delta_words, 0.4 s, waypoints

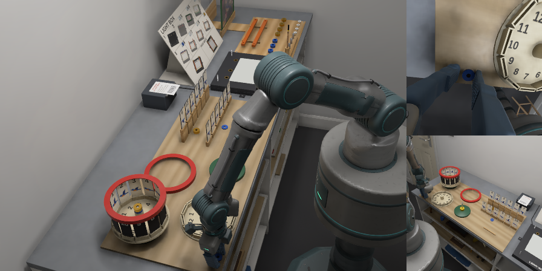R -33 1150 791, 5 99 12, 42 -13 90, 31. Base. Camera 1175, -5 65 76, 100 7 0

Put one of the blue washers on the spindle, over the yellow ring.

R left 24 down 1 near 49 tipaway 4 tipright 2 B500500500
